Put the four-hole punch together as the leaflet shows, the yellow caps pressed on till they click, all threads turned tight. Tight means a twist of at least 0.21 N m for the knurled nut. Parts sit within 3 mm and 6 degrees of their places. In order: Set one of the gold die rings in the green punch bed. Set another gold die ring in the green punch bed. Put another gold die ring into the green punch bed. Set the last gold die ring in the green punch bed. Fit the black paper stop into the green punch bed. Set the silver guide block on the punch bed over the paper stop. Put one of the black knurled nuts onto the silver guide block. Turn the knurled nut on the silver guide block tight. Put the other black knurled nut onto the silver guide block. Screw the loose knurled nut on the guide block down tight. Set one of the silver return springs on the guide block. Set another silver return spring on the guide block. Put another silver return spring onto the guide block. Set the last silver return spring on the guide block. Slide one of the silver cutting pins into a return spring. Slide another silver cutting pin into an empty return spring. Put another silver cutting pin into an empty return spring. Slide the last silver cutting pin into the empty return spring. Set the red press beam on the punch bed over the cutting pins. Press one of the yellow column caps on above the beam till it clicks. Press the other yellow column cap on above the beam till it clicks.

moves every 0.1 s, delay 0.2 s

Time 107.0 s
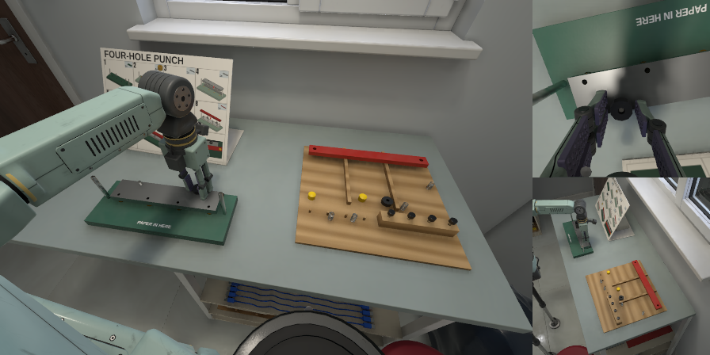C547 R457612341500600500401500515036e424550257

R500500500500447500500
R500500500500446500500e500500500
R500499500500446501500e499502500
R500500500500447500500
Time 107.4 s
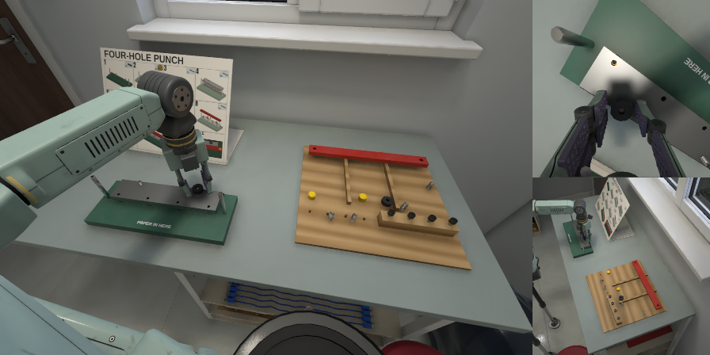C547 R457611341500600500428500430036e424550257

R500500500500447500500e499502500
R499500500500447500500e499503501
R500501500500446500500e501498500
R500500500500446500500e500502501
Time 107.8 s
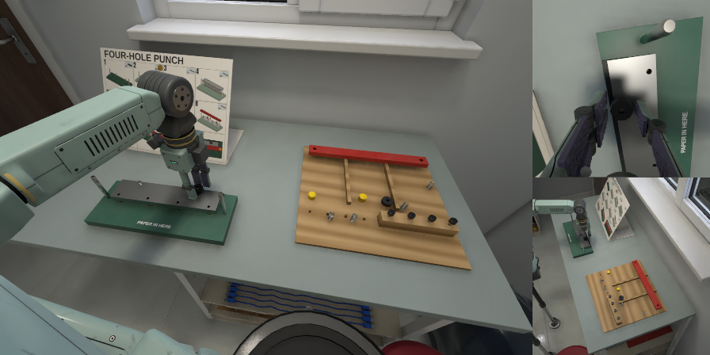C547 R457612341500600500490500401036e424550257

R500500500500450500500
R500500500500469500500
R500500500500490500500
R500500500
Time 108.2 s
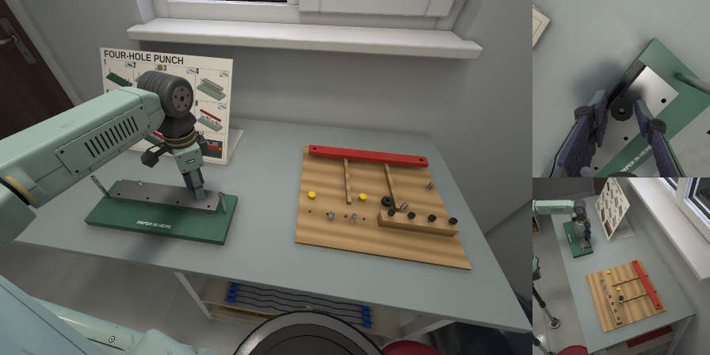C547 R457612341500600500560500420036e424548256

R500500500500500500464
hold
hold
hold
